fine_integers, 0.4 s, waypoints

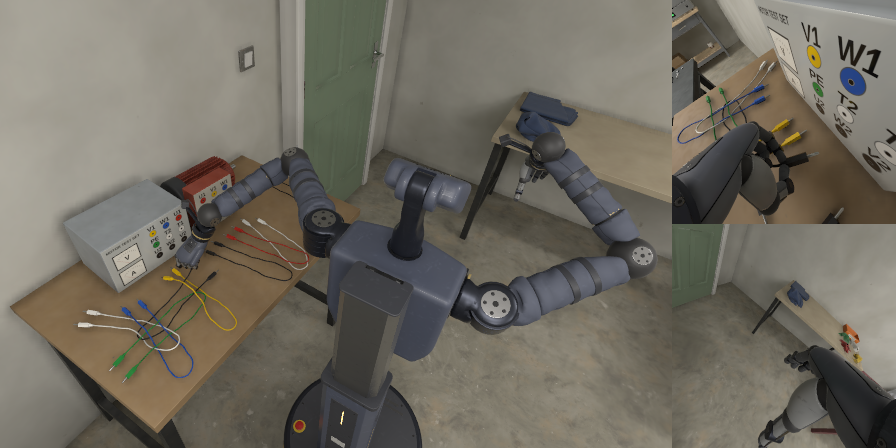R 506 -186 396, 0 0 -100, 100 0 0, 96, tips 15 -12 123, 21 106 124, 4 106 125, -13 107 122, -28 104 102. L -19 669 37, 22 17 -96, 96 -19 19, 0, tips 17 -36 106, 19 -53 108, 6 -45 63, -10 -42 56, -22 -42 51. Base. Camera -623 -150 1107, 66 32 -68, 49 -87 7
50554,-18577,39649,-22206,-22211,5,9600,1494,-1206,12305,2111,10565,12424,395,10632,12532,-1255,10668,12163,-2815,10436,10223,-1919,66884,3711,23690,19945,4339,0,1726,-3643,10576,1896,-5330,10753,632,-4492,6269,-1036,-4193,5593,-2196,-4203,5062,0,0,0

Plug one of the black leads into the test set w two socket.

50580,-18545,39650,-22203,-22212,10,9600,1492,-1200,12307,2112,10562,12425,393,10631,12533,-1256,10666,12164,-2815,10434,10224,-1745,67101,3663,22085,21706,4331,0,1859,-4198,10320,2017,-4718,10418,632,-4500,6270,-1059,-4217,5595,-2108,-4073,5170,-1,0,1
